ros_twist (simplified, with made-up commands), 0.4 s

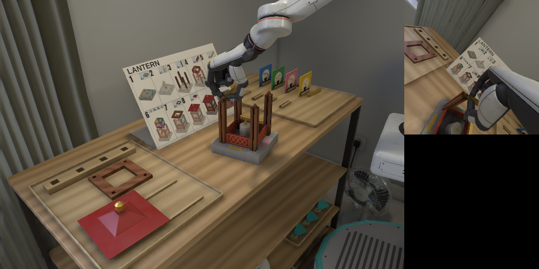R 623 246 176, 7 -7 -99, 100 -1 7, 1, tips 24 50 154, 26 80 156, 10 64 89, -14 61 79, -31 60 73. Base. Camera 130 1059 585, 51 -70 -49, -82 -56 -6

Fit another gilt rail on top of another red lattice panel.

twist: {linear: {x: -0.001, y: -0.001, z: -0.003}, angular: {x: 0.08, y: 0.01, z: 0.00}}
gripper: {position: 0.000}
thumb: {thumb_x: 0.000, thumb_y: 0.000, thumb_z: 0.000}
index: {index_x: 0.000, index_y: 0.000, index_z: 0.000}
middle: {middle_x: 0.000, middle_y: 0.000, middle_z: 0.000}
ring: {ring_x: 0.000, ring_y: 0.000, ring_z: 0.000}
little: {little_x: 0.000, little_y: 0.000, little_z: 0.000}
cmd_vel: {linear: {x: 0.000, y: 0.000}, angular: {z: 0.000}}
